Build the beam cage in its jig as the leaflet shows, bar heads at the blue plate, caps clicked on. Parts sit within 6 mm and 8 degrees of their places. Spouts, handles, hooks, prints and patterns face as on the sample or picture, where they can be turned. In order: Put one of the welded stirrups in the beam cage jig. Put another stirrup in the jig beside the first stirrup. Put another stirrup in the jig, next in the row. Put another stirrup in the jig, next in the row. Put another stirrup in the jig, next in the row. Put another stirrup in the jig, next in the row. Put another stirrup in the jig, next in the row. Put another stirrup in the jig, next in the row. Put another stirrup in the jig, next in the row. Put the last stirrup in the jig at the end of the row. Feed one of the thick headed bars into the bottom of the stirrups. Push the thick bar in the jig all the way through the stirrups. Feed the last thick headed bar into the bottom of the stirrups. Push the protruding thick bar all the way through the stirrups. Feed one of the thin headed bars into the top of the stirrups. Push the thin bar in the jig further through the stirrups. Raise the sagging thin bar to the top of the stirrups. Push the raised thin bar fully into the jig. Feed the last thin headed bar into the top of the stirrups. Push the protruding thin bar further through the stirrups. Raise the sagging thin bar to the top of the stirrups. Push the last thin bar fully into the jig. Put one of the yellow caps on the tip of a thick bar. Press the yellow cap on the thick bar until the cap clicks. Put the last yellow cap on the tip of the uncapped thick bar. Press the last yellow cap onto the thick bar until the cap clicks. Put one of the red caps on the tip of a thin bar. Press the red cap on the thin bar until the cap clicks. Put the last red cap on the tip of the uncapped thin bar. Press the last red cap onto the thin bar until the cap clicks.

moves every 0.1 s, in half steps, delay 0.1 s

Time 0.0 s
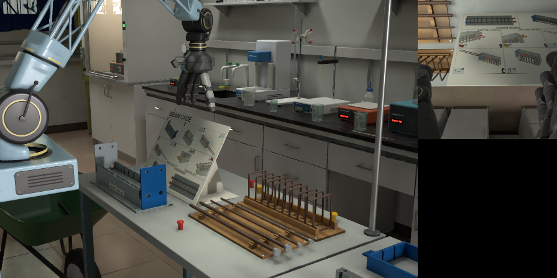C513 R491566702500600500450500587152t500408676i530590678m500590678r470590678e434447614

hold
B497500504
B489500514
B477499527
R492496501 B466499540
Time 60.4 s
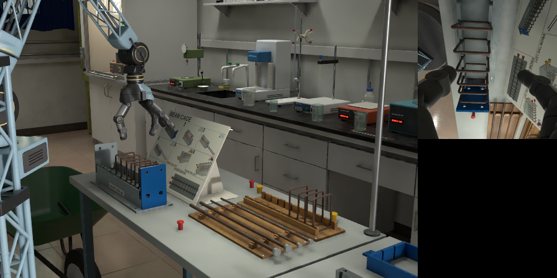C513 R442591705502600498583499555089t500443676i530622659m500555678r470623658e380441648

R608460444
R610466444r500501499
R608472442
R609478440
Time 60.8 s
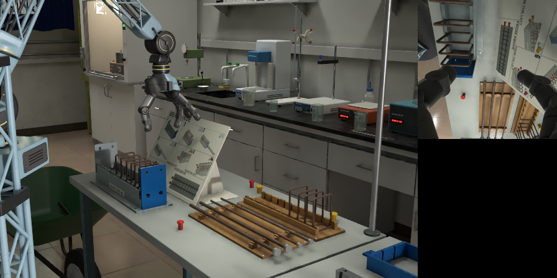C513 R463583694501600498583500556089t500443676i530625657m500555678r470624657e386442645

R613484439
R611492440
R609500440
R609508440502500500500
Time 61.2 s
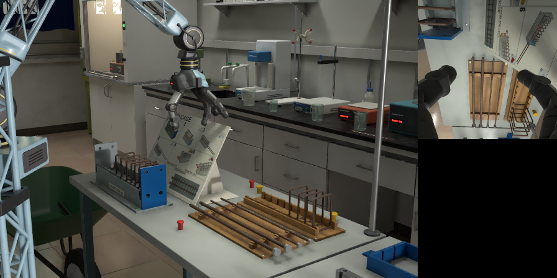C513 R490580679501600498583500556089t500443676i530625657m500555678r470624657e402447643

R611514440
R611520440
R607524440
R607530440
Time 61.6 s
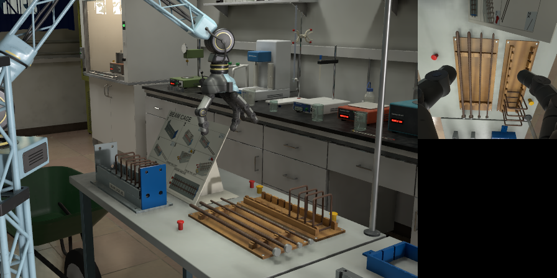C513 R514583666500600499583501556089t500443676i530625657m500555678r470625657e419457641

R607534440
R608538442
R606540445502500500500
R604546447
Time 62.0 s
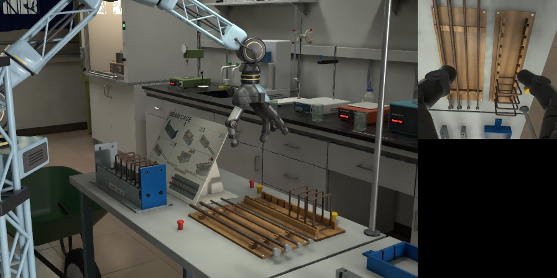C513 R535589655500600499583501556089t500443676i530625657m500555678r470625657e432468638

R604550447
R599558450
R589564454e570598459
R571574463e560592461
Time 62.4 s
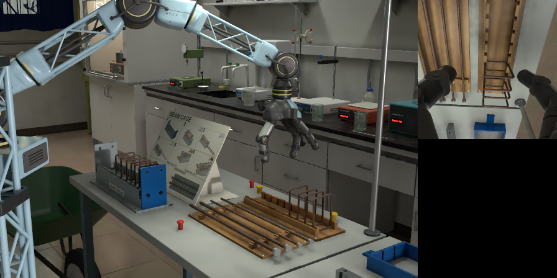C513 R560602642499600499583501556089t500443676i530625657m500555678r470625657e454495630

R552580474e546584475
R527578489502500498500e529562491
R509570496
R502556498
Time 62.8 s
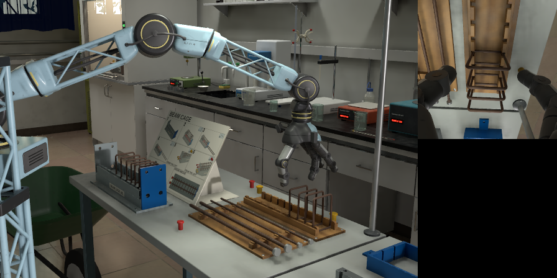C513 R569617637499600500583501556089t500443676i530625657m500555678r470625657e461508626

R500544500
R498526502
R499508504
hold
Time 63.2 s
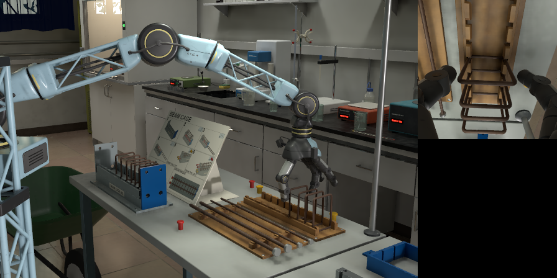C513 R569627637499600500583500556089t500443676i530625657m500555678r470625657e463513627

hold
Rt500501500m500499500
Rt500505500m500496500
Rt500508500m500492500
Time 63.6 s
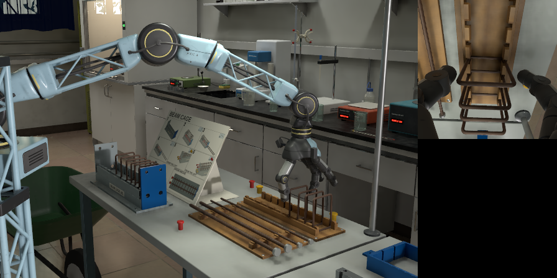C513 R569627637500600500583500556088t500443676i530625657m500554678r470625657e463513627

Rt500511500m500489500
Rt500511500m500489500
Rt500501500i500499501m500497500r500499501
R500496500t500502499i500493506m500494499r500495504
R500478500r500493506
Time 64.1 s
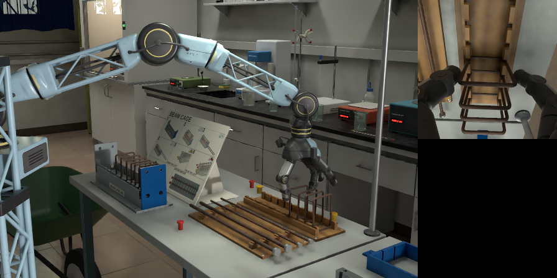C513 R569627637500600500583500556076t500450676i530625657m500549679r470624657e463513627

R498454500t500505499i500493506m500492499r500492506
R488424500t500506500i500492506m500493499r500492506
R476404504i500492506r500492506
R455398512e454408516
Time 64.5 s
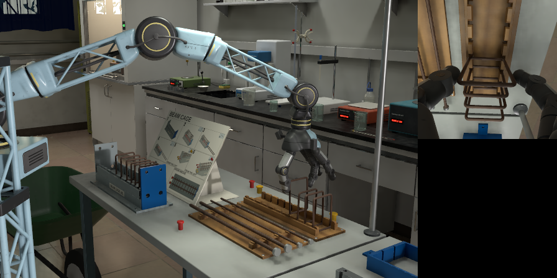C513 R568618637500600500583500556076t500449676i530617664m500548678r470616663e461507627

R432406520i500494504r500493505e441398523
R416414529500500502500r500492505e431394521
R407422535r500492505
R400430542i500497502
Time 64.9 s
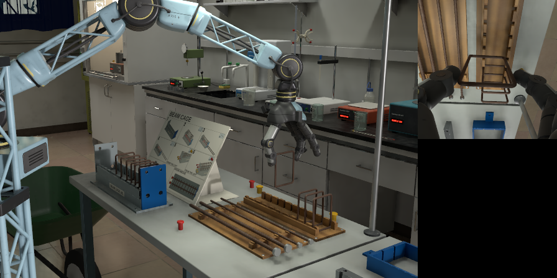C513 R556597642500600501583499556076t500449676i530609669m500548678r470608669e448484630

R395436551
R392444556
R391452560501500504500
R390458564
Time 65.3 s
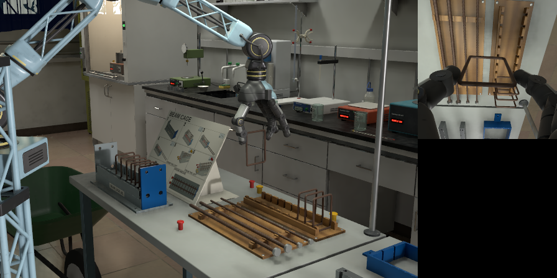C513 R531582653500600501583499555076t500449676i530606671m500548678r470603673e425460635

R390464566
R390470568
R390474568
R391478570
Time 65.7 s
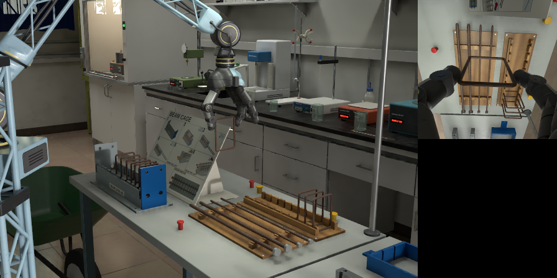C513 R507575667500600501583500555076t500449676i530606671m500548678r470603673e407449637

R389484571
R389488571502500502500
R391492572
R393496572
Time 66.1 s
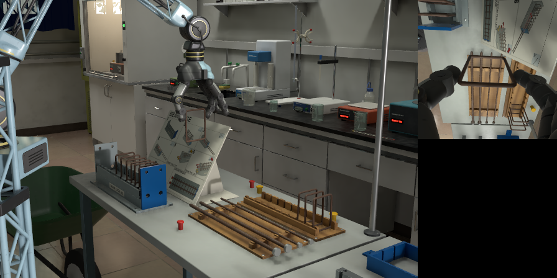C513 R483571682500600502583499555076t500449676i530606671m500548678r470603673e392441638

R393502572501498504500
R393506572
R393510572500500502500
R391516572
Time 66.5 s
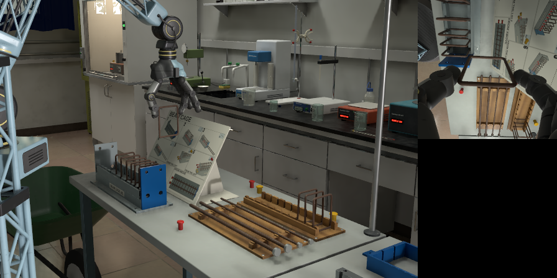C513 R462572696499600502583500556076t500449676i530606671m500548678r470603673e384439639

R393524570
R396532567
R396540565502500502500
R401556558
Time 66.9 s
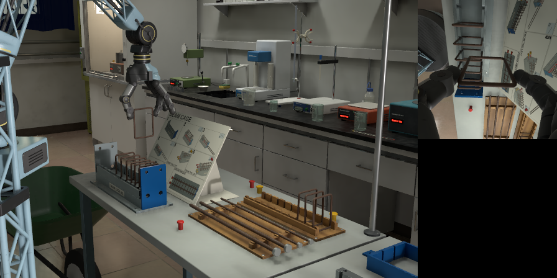C513 R436578713499600502583500556076t500449676i530606671m500548678r470603673e375438644

R410572551
R431588537
R457594522502500502500
R479582508
